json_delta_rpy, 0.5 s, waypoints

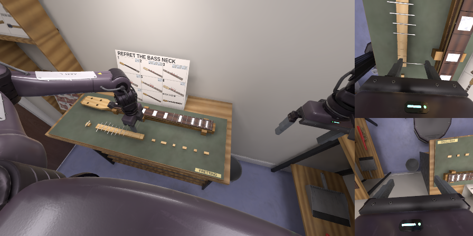R 420 -291 305, 0 0 -100, 0 100 0, 110. L 435 321 80, 0 0 -100, 100 1 0, 59. Base. Head 16 54. Camera 125 21 678, 56 16 -82, 27 -96 0

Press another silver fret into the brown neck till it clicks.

{"right": {"position": {"x": 0.3, "y": -0.7, "z": -0.3}, "rotation": {"roll": 0.1, "pitch": 0.0, "yaw": 0.0}}, "left": {"position": {"x": 74.9, "y": -89.8, "z": 5.3}, "grip": 0.45}}
